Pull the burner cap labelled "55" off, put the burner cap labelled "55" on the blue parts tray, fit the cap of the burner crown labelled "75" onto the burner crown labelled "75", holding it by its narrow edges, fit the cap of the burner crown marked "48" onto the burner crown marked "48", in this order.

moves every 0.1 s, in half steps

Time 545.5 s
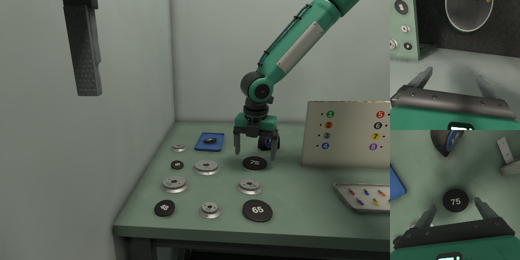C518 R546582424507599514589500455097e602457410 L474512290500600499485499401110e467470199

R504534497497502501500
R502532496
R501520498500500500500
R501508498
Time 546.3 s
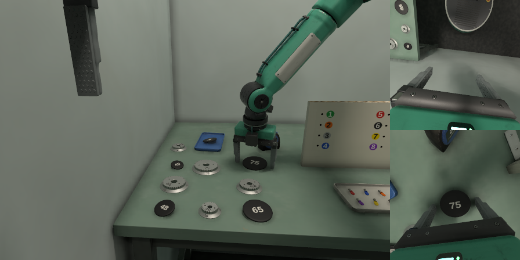C518 R546589424507599513589500455096e601462412 L474512290500600499485499401110e467470199

hold
hold
hold
R502496496
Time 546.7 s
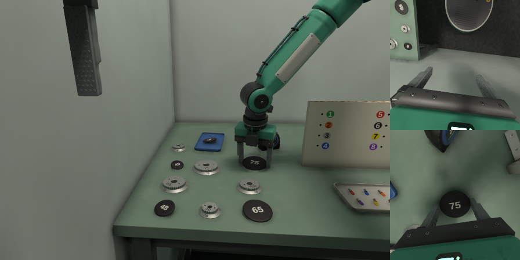C518 R546589424507599513589499455074e601462412 L474512290500600499485499401110e467470199

R502490496500500500492
R501480498
R501466498
R502460496
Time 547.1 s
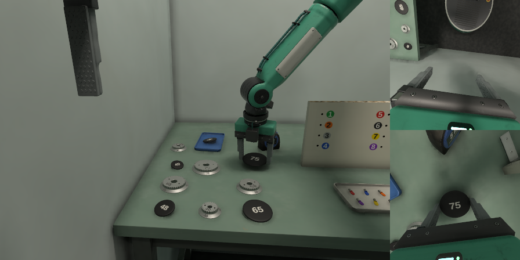C518 R546585424507599513589499455074e602460411 L474512290500600499485499401110e467470199

R501462498
R501470498
R501482498
hold
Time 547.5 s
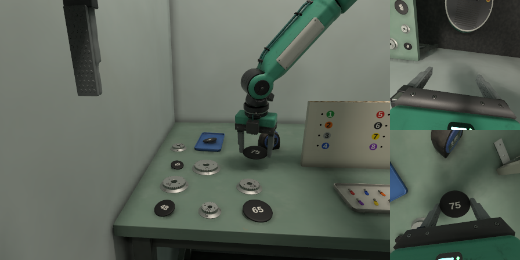C518 R546580424507599513589499455074e603455410 L474512290500600499485499401110e467469199

hold
R490496497499496502500
R474494493499490502500
R453494490496480500500
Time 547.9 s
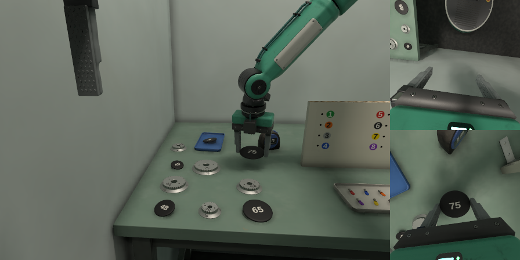C518 R543580423506599512591500458074e603456410 L474512290500600499485499401110e467470199

R436494488493474501500
R425494487492470502500
R423494488492468502500
R421494487492468502500
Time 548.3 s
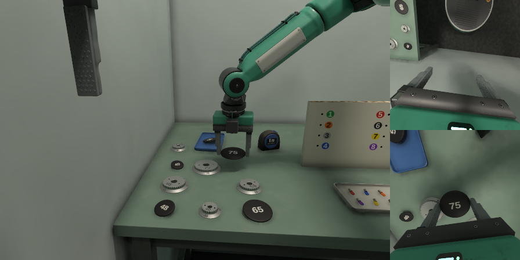C518 R526580421503600507598498481074e601467413 L474512290500600499485499401110e467470199

R422494485491468504500
R423498486492470502500
R431502488492470502500
R453510490495478502500
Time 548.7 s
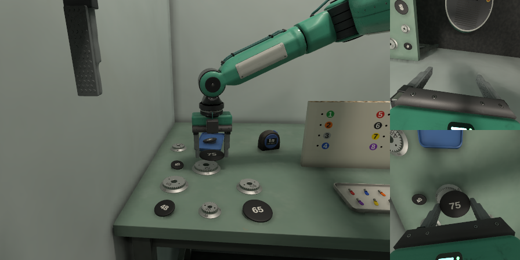C518 R511580418501600500600499503074e596485415 L474512290500600499485499401110e467469199

R476512494497486501500
R491508495499492502500
hold
hold
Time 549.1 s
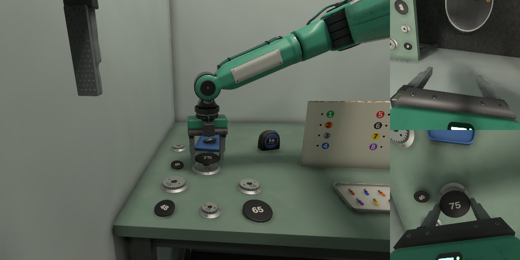C518 R509582418500600500600500508074e595490414 L474512290500600499485499401110e467469199

hold
hold
R500500500
R498504504
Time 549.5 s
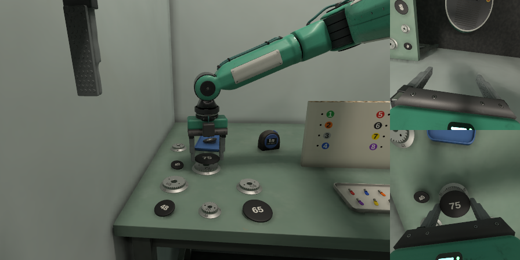C518 R508583418500600500600500507074e595491414 L474512290500600499485499401110e467469199

R498504504
R499504502
R500504500
R500506500
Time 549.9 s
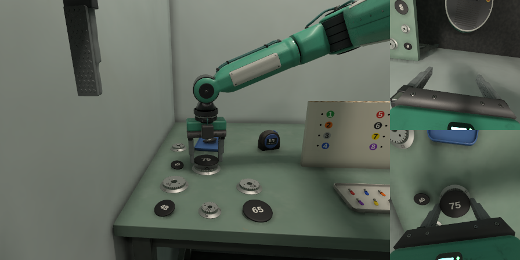C518 R508584419500600499600500507074e594493414 L474512290500600499485499401110e467469199

R502506501501500498500
R503506499
R501506498
R501508498
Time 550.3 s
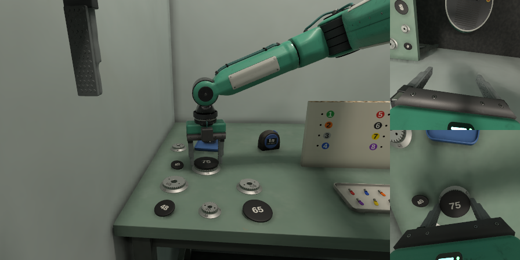C518 R508586419501600500600499507074e593494414 L474512290500600499485499401110e467469199

R501508498
R501508498
hold
hold
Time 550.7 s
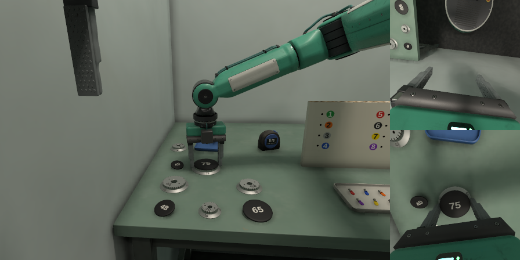C518 R508588419501600500600499507074e593496414 L474512290500600499485499401110e467469199

hold
R504500497
R504500497500502500523
hold
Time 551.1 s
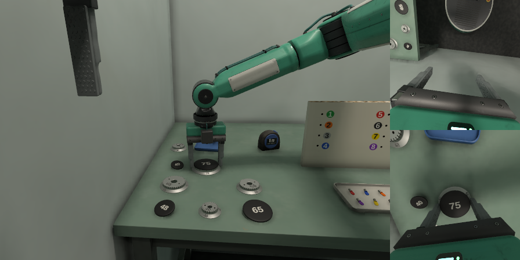C518 R508588419501600500600499507087e593496414 L474512290500600499485499401110e467469199

R501500498500500500500
hold
hold
hold
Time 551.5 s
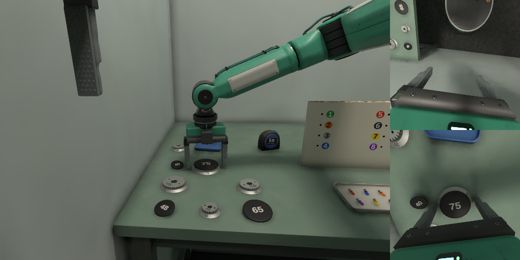C518 R508588419501600500600499507097e593496414 L474512290500600499485499401110e467469199

hold
Re495494502
hold
Re492488502
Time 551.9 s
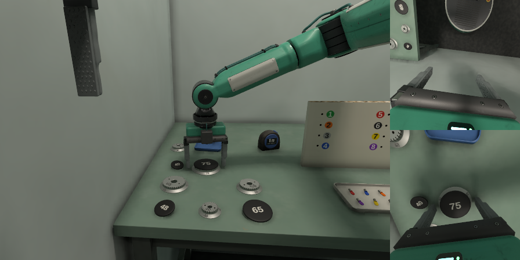C518 R508588419501600500600499507097e593495414 L474512290500600499485499401110e467470199

R504498497
hold
Re490494501
hold
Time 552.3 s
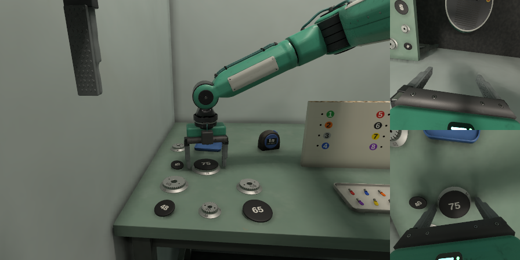C518 R508588419501600500600499507097e592492415 L474512290500600499485499401110e467470199

hold
Re492496502
hold
Re495494502
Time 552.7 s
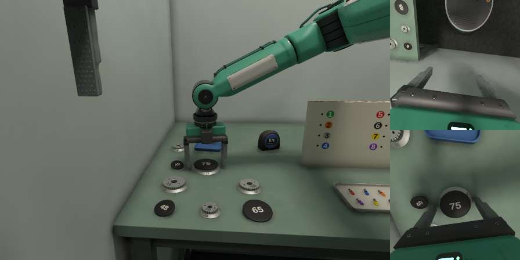C518 R508588419501600500600499507097e591491415 L474512290500600499485499401110e467470199

hold
Re492494502
hold
Re490492501
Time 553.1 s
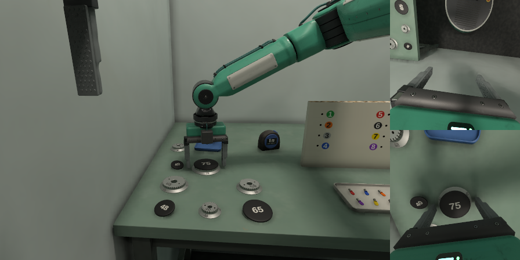C518 R508588419501600500600499507097e590489415 L474512290500600499485499401110e467469199

R502500496
Re492494502
hold
hold
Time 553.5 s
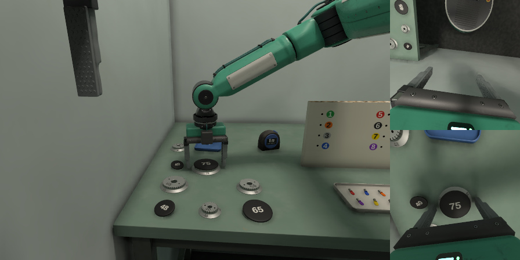C518 R508588419501600500600499507097e589488415 L474512290500600499485499401110e467469199

hold
hold
R502480496500502500500
R499464493500504500500
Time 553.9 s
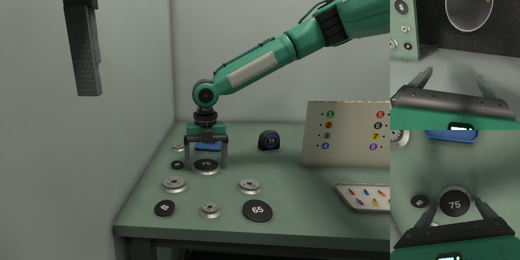C518 R508586419501600500600499506097e590488415 L474512290500600499485499401110e467469199

R487448470504514500500
R472446442507526499473
R459460416507532499500
R452478404508534498500
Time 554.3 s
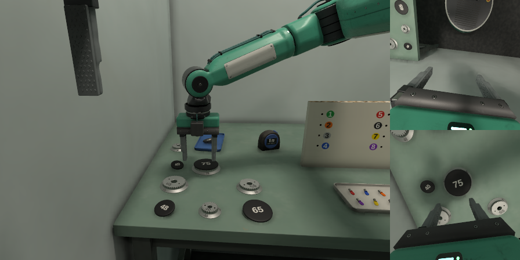C518 R501577406502600504599499488070e588487415 L474512290500600499485499401110e467469198

R450492398508534498500
R451496396508534498500
R452498395507534499500e414524490
R451500396507534499500
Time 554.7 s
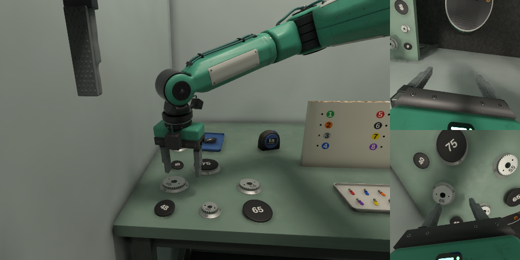C518 R491577385505599509593498464070e573492414 L474512290500600499485499401110e467469199

R452502399507534499500
R457508406506532497500
R470514434505524498500
R483518464503516499500
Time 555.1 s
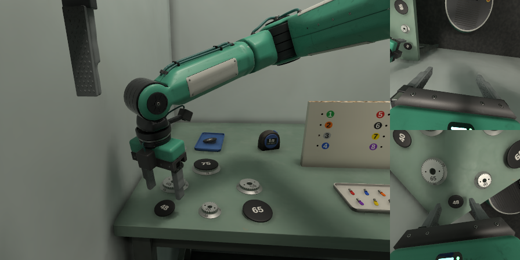C518 R483579369509599512584499446070e556498409 L473512290500600499485499401110e467469199

R496512486
hold
hold
hold
